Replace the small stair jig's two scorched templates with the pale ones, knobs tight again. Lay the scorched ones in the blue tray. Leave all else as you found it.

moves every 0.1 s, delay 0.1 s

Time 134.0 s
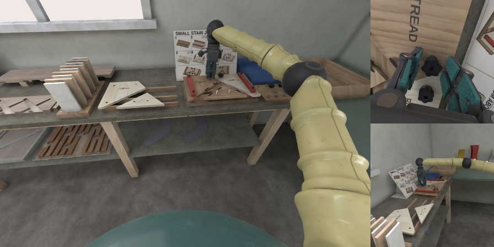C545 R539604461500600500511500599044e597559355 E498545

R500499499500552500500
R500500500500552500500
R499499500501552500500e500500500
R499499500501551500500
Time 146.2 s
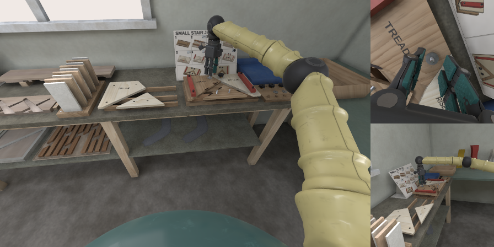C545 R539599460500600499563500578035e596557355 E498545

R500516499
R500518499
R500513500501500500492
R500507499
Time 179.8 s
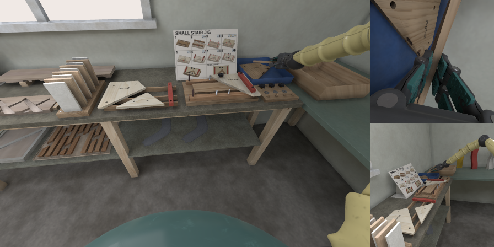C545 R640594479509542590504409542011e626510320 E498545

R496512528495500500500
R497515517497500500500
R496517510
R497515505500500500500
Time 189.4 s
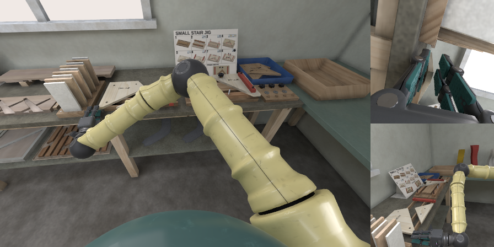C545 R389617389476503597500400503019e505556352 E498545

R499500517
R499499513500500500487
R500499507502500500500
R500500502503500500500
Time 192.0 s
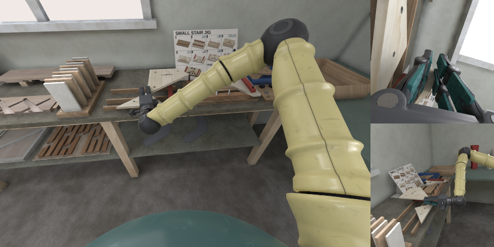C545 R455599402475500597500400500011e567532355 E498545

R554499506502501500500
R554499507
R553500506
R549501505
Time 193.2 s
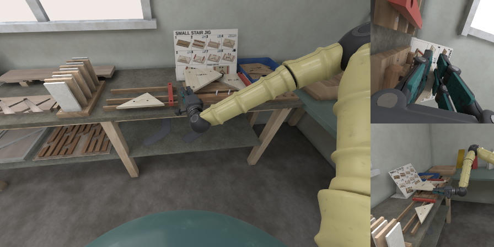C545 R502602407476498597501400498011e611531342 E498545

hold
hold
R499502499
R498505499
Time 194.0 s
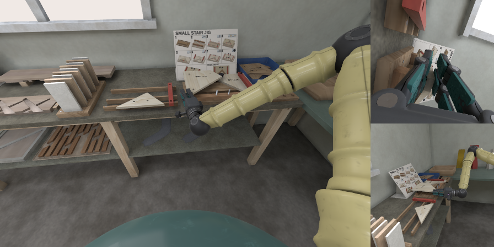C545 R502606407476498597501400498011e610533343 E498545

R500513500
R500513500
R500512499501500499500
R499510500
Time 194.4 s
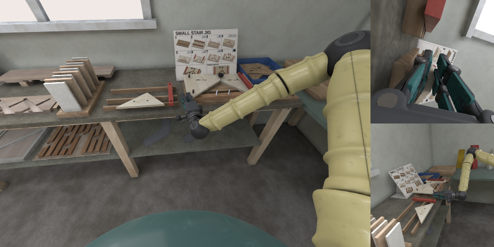C545 R502612407476498597500400498011e609537345 E498545

R499504500
hold
hold
hold
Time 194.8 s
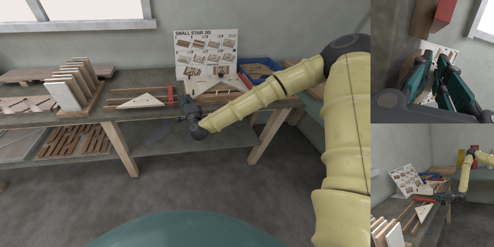C545 R502613407476498597500400498011e608538346 E498545

R500500500
R500500500499500500514
R500500500499500500508
hold
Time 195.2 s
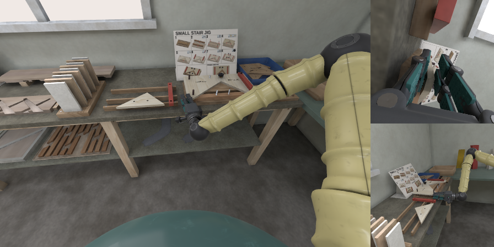C545 R502613407476499597500400499024e608538346 E498545

hold
R500500495
R501500486
R501500478
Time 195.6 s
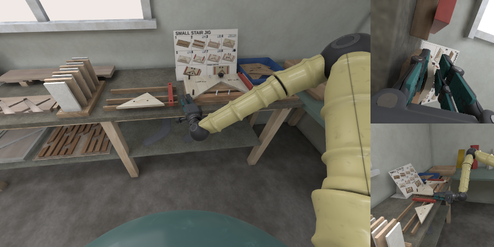C545 R502614406476499597500400499020e608538346 E498545

R502499471
R499500469
R493500473
R481501480500501500503
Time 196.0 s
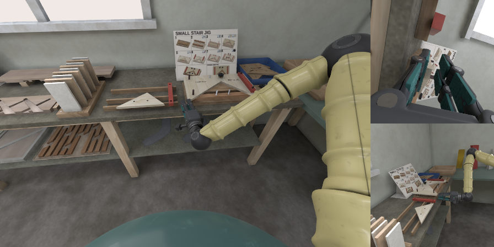C545 R502614394476499597500400499020e609538346 E498545

R465502487
R453503492500502500500
R448503494
R447503494500502500505
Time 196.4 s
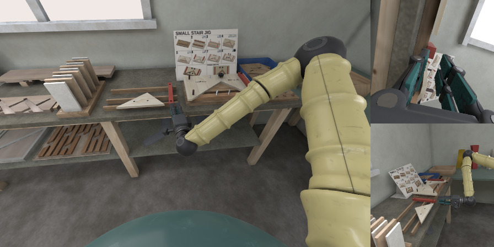C545 R486615388478499598500400499023e595541352 E498545

R447503494
R448503494500501500500
R451503494500501501500
R456502495500501500504
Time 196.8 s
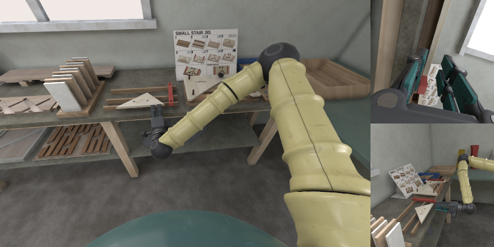C545 R463616386480499598500400499028e572547359 E498545

R463502496499501500500
R472501496500501500500
R481501497500501500500
R488501498
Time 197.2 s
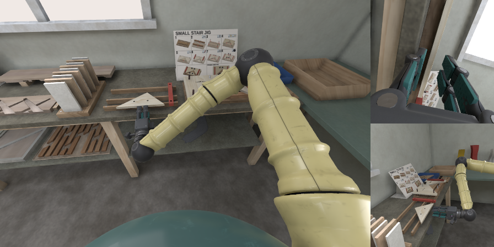C545 R449617385482500598500400500032e555552361 E498545

hold
R499499500
hold
hold
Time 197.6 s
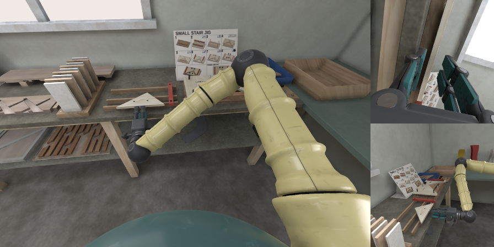C545 R447617385483500598500400500032e552553362 E498545

R500500506500500500491
R499500513500500500488
R498500518
R498500519
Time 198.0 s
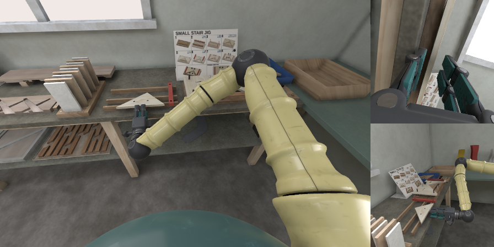C545 R446617388483500598500400500032e553552362 E498545

R498500516
R499500513
R499500507
R500499502
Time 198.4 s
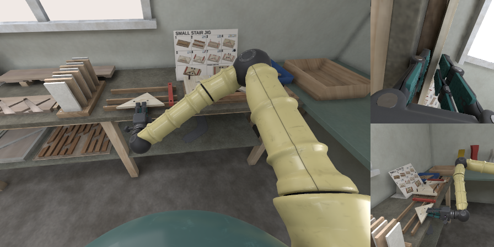C545 R446617395483500599500400500020e554552362 E498545

hold
R500500499500500500487
hold
hold
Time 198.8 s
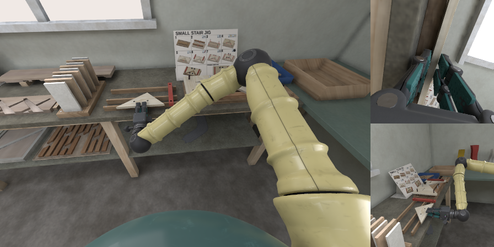C545 R446617395483500598500400500011e554552362 E498545

hold
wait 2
R500491500
R502481501
R509475501
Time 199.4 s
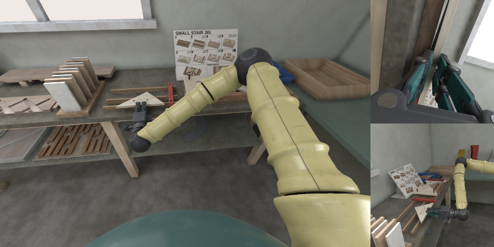C545 R446615395483500598500400500011e555551361 E498545

R517474502
R530474505
R541474506e546480491
R548479506e552484489
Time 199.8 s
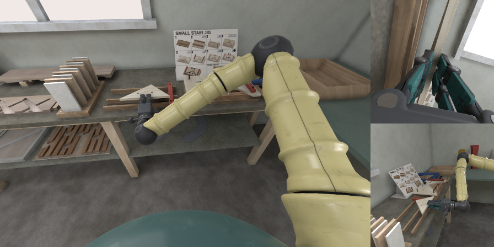C545 R456604396483500598500400500011e564543359 E498545

R550486507
R551493508
R552497508
R553500507
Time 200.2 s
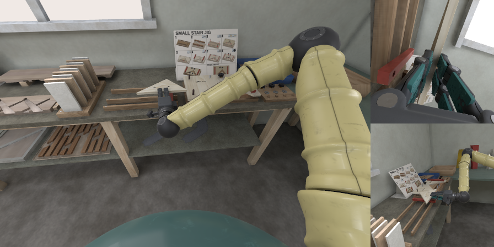C545 R478598399482500598500400500011e587536353 E498545

R554500507
R554500508
R553499508
R553500507
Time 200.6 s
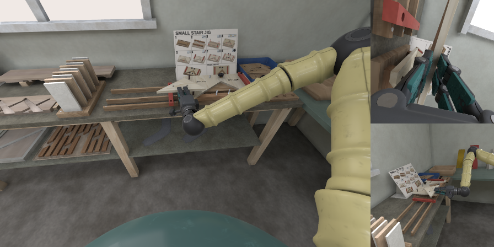C545 R501598402482500598500400500011e610534344 E498545

R553500507
R553499507e549506467
R553500507e549507464
R553500507e547507462
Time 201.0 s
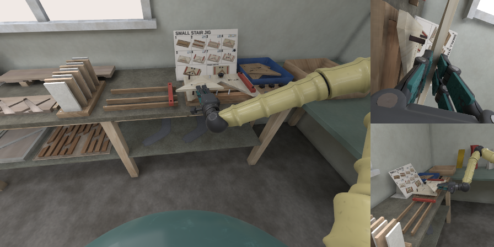C545 R524599405483500598500400500011e632535330 E498545

R552500507e544508461
R546502506e537509465
R539505505e530511470
R532508504
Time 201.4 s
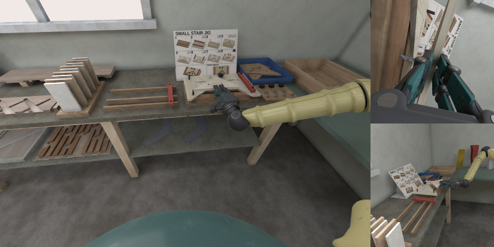C545 R545600408482500598501400500011e650539313 E498545

R526510503
R518511502
R511508502
R506504501
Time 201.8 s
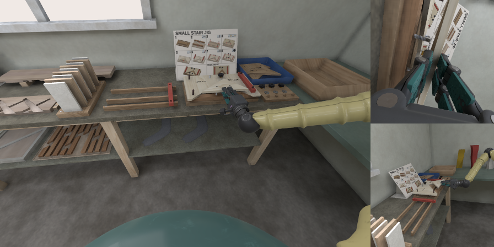C545 R555604409482500598501400500011e658544305 E498545

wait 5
R499499500
hold
R499499500
hold
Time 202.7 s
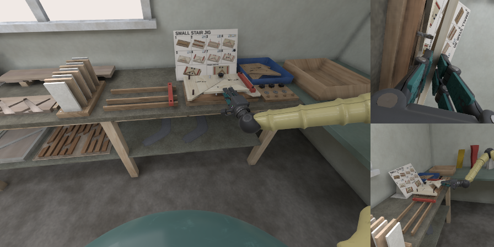C545 R556604409483500598501400500011e659544305 E498545

hold
R499502499
R498505499
R498508499
R499509500
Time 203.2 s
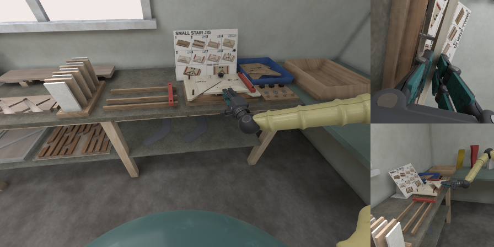C545 R556605409483499599501400499011e658545305 E498545

R500515500499500499500
R500519500
R500521501
R500519502
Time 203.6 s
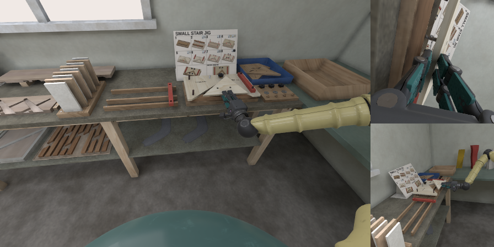C545 R556609409483496598500400496015e658547308 E498545

R499513502
R499506501
hold
hold
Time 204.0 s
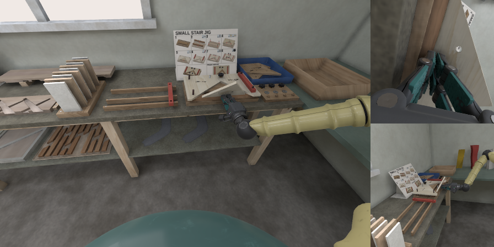C545 R556613409483499599500400499003e657549309 E498545

hold
hold
hold
R499499500499500500500
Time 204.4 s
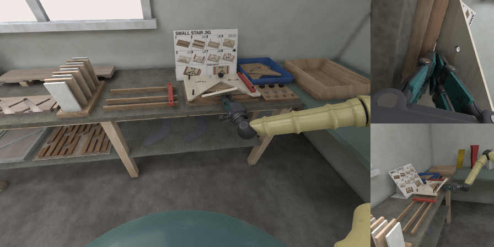C545 R556613409483499599500400499003e657548309 E498545

R499498501498501500500
R499498501497501499500
R499497501497501499500
R499497502496501500500
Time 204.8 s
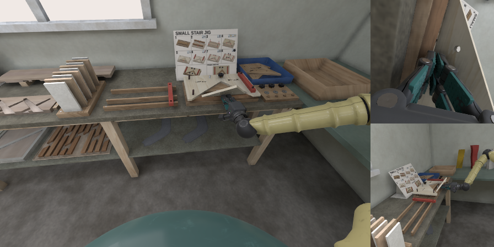C545 R555613409484503599499400503003e656547309 E498545

R499497502496502500500
R499497502496502499500
R499497502496501499500
R500497502497501499500
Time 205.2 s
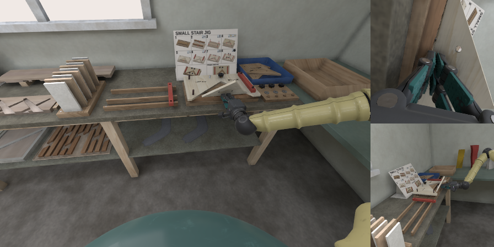C545 R555612409487509599499400509003e655544309 E498545

R500498501497501499500
R499498501497501500500
R499497501497501500500
R499498501497501499500
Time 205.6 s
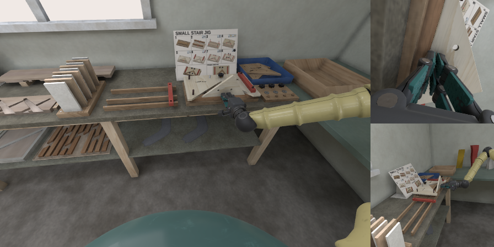C545 R555611410488513598499401513003e654541309 E498545

R499499501497501499500
R499498501498501500500
R499498501499501500500
hold
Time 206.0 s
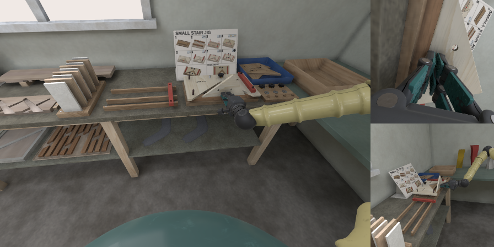C545 R555610411490517598498401517003e653538309 E498545

hold
hold
R500500498
R501500496
R501499494
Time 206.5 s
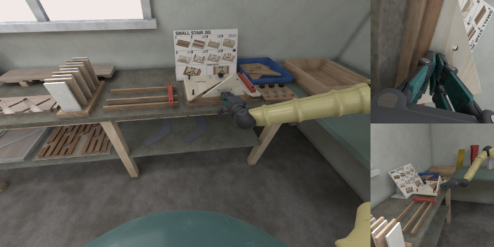C545 R555610410490517598498401517003e653538309 E498545

R502497493
R505495490499500500500
R509492487499499501504
R511490489497496504500
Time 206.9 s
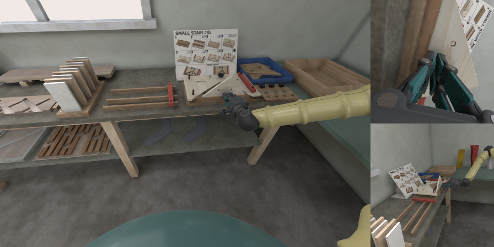C545 R557609406490518598498402518003e656538306 E498545

R512491494494494507505
R512489498492492509500
R513488500491490511504
R514488500491489512500
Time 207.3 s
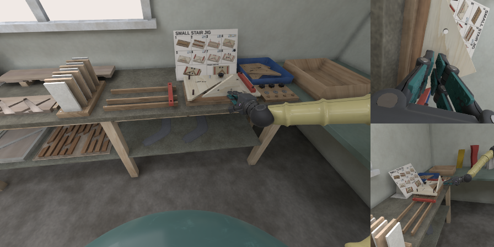C545 R562604404478524594507404527010e665539292 E498545

R514488499490489512500
R513488499490489512500
R513487500490489512505
R513488500490489511500
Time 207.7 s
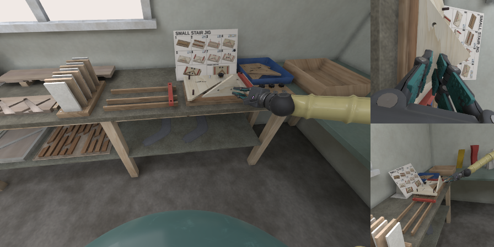C545 R568599404458531585519411542014e673543276 E498545

R513487500491489511503
R513487500491489512500
R514488500490489512503
R513488500490489511500
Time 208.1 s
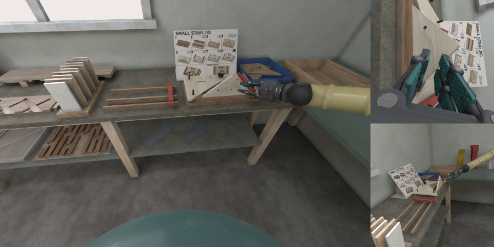C545 R574594403439533572526422557022e674538268 E498545

R512487500490490511500
R511490502489490509500
R510493504489490507504
R506495507487491503500
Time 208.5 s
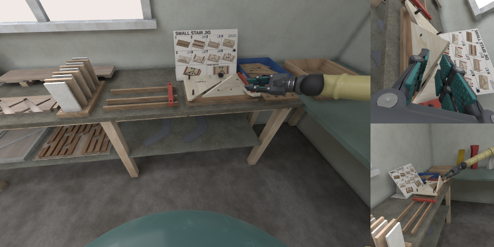C545 R579589404424532556527436572025e671530268 E498545

R503498508486492500500
R500501511485492497500
R498504512484492496503
R497504514484492495500
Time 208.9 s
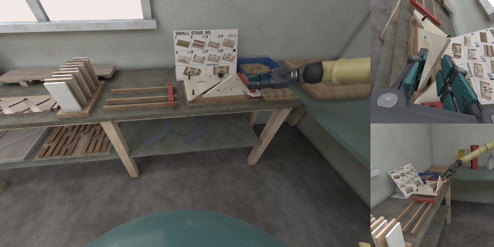C545 R581589408418542539517453587029e660515279 E498545

R498504513484492494500
R498504513484493494500
R498504513485493494503
R498504513485492494500
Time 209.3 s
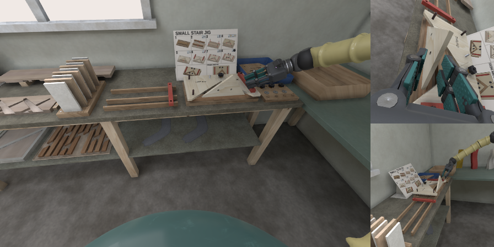C545 R580591413418555517504475597032e643504296 E498545

R498503512485493495500
R498503510488494496500
R498502507491495496500
R499501505493497497500
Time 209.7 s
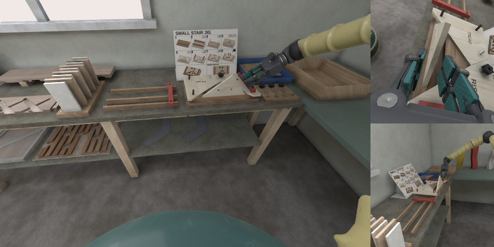C545 R580592418421562497492495600032e628502311 E498545

R499500504495498498504
hold
R499500500
R499500499500500500497
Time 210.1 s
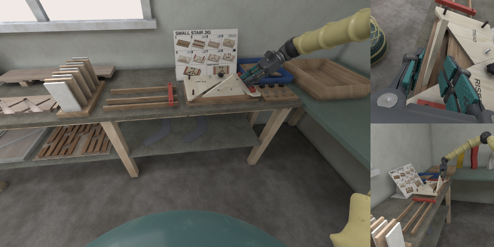C545 R580593419423563491490501599036e623503317 E498545

hold
hold
hold
R495503500
R490506500500500500495
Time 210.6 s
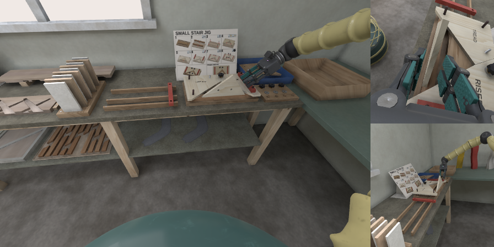C545 R580593419423563491490501599033e623503317 E498545

R487509500
R487509499500500500496
R488509499
R489509499
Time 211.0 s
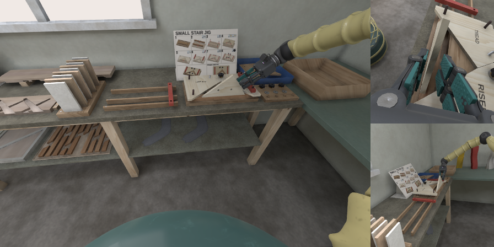C545 R575596419423563491489501599024e622504318 E498545

R490508499
R491506498
R495503499
R498501500501500500503
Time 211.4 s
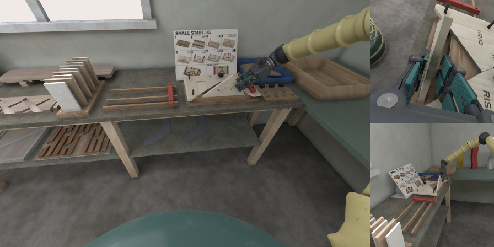C545 R571600419423563491489501599024e621504320 E498545

R499500500501500500503
R500499499500500500482
hold
hold
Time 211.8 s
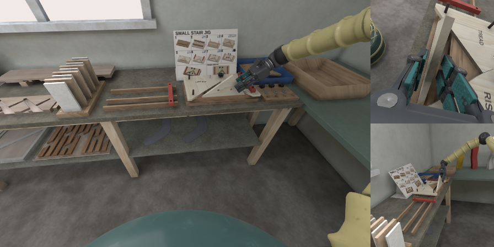C545 R570600419423563491490501599024e621504320 E498545

R499500500
hold
hold
R499492499
R499484498
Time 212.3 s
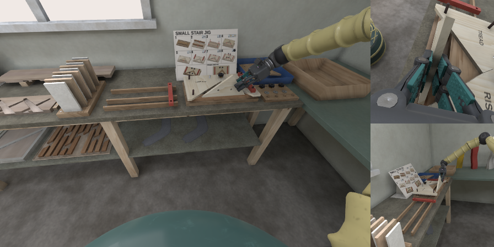C545 R570600419423563491490501599012e621504320 E498545

R499477497
R497476496
R491473496
R484470495498500500500
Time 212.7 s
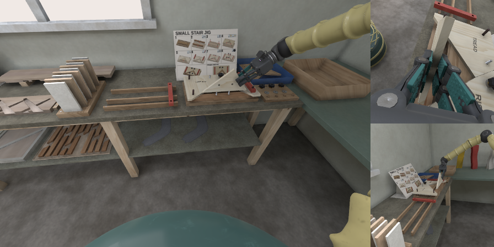C545 R569591417423563492490501599012e620500316 E498545

R475474494495501499500
R467483495491501499500
R458492496486501498500
R453498497483502497500
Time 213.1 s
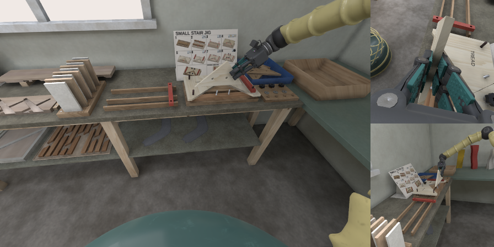C545 R558581416424564486491511599012e613493315 E498545

R449499497482502496500
R449499496482502496500
R450500497482502496500
R450499497483502497500
